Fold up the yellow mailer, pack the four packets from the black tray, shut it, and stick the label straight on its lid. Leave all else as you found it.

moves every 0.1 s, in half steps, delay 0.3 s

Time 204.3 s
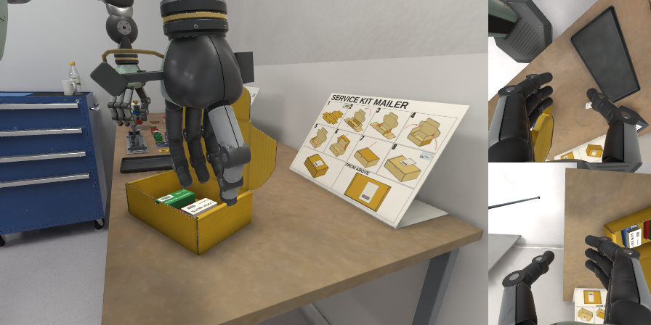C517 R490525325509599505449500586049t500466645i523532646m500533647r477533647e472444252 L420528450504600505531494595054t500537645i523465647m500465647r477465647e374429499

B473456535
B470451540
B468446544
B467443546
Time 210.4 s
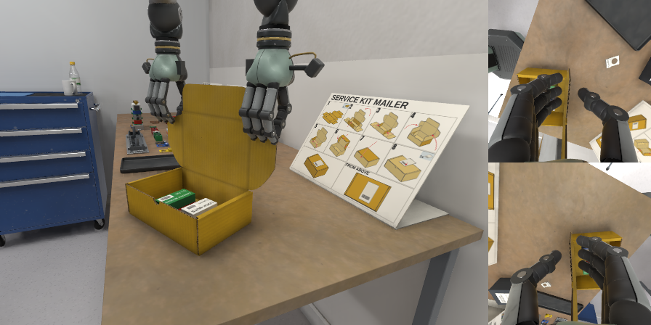C517 R511523381501600502436502423024t500478645i523518647m500520646r477520646e497427309 L452523429502600502562498579023t500522645i523481647m500481647r477482647e384427399

Rt500505500m500496500r500496500 Lt500495500i500506500m500505500r500506500
Rt500505500i500496500m500496500r500496500 Lt500495500i500506500m500505500r500506500
R498498497t500505500i500495500m500496500r500496500 Lt500495500i500506500m500505500r500503500
Rt500505500i500495500m500496500r500496500 L497498499t500495500m500505500r500500499
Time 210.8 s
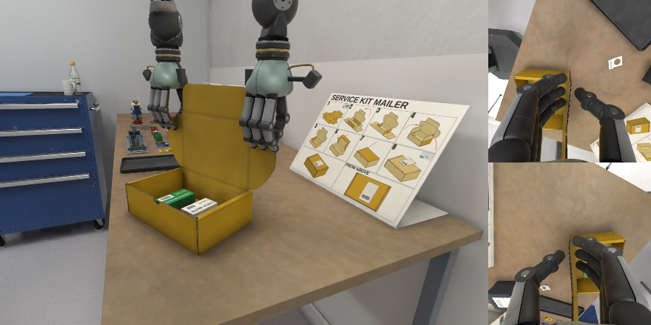C517 R511527382501600501435502424014t500484645i523512646m500516646r477516646e497430310 L452527429502600502562498579012t500516645i523488647m500486647r477489647e384429399

Rt500505500i500496500m500496500r500496500 Lt500495500m500505500
Rt500499500i500499500m500496500r500495500 Lt500495498i500504498m500503499r500506498
Rm500496500r500495500 Lt500484491i500510494m500508495r500513495
Rt500499499m500495500r500495500 Lt500475484i500516492m500514492r500518492
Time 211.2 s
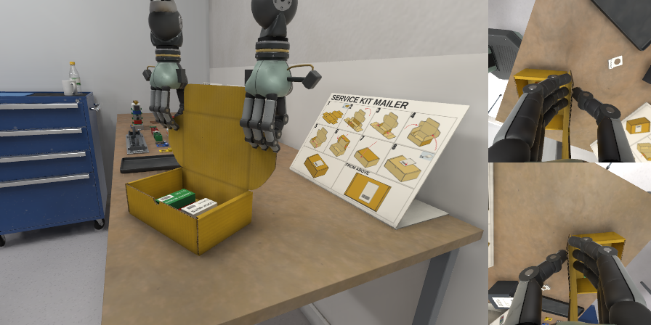C517 R511527381501600501435502424005t500489645i523507647m500511646r477511646e497430310 L452527429502600502562498579002t500512645i523493647m500492647r477492647e384429399

Rt500506497i500496498m500498499r500498499 Lt500473482i500516491m500514492r500518491
Rt500518492i500490496m500494497r500493497 Lt500473483i500517492m500514493r500517492
Rt500528485i500485493m500489494r500488494
Rt500529482i500484492m500486493r500485492 L498496497
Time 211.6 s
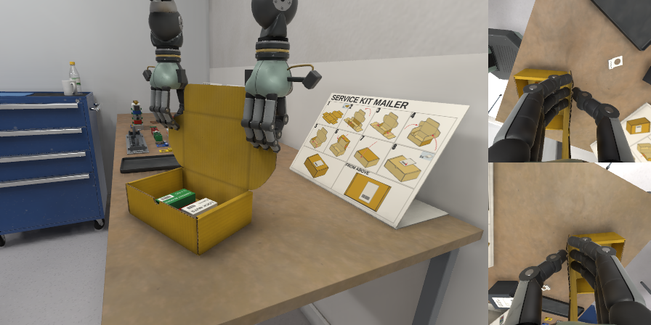C517 R511527381501600501435502424001t500488645i523506647m500507647r477507647e497430310 L452527429502600502562498579000t500510644i523495646m500494646r477494646e384430399

R498496497t500524486i500486493m500488494r500487493 L497494495
Rt500519490i500489495m500490496r500489495
Rt500522487i500487493m500488494r500488494 L498496497
Rt500519490i500488495m500490495r500489495
